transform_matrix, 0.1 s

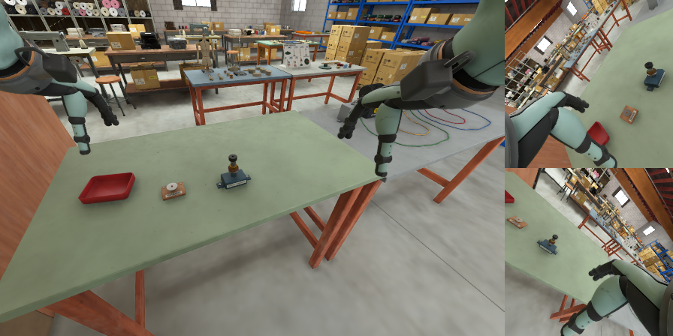R 416 -212 286, 0 0 -100, 100 0 0, 81, tips 13 -10 103, 18 89 104, 3 90 105. L 527 216 271, 0 0 -100, -100 0 0, 81, tips 13 10 103, 18 -89 104, 3 -90 105. Base. Camera 196 -12 444, 76 -11 -64, -13 -99 3
right matrix: 0.000 1.000 -0.002 0.416 1.000 0.000 0.000 -0.212 0.000 -0.002 -1.000 0.286; gripper: 0.081; thumb: 0.013 -0.010 0.103; index: 0.018 0.089 0.104; middle: 0.003 0.090 0.105
left matrix: 0.001 -1.000 -0.001 0.527 -1.000 -0.001 0.000 0.216 0.000 0.001 -1.000 0.271; gripper: 0.081; thumb: 0.013 0.010 0.103; index: 0.018 -0.089 0.104; middle: 0.003 -0.090 0.105
base: 0.000 0.000 0.000

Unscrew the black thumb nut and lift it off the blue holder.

right matrix: 0.000 1.000 -0.002 0.417 1.000 0.000 0.000 -0.212 0.000 -0.002 -1.000 0.287
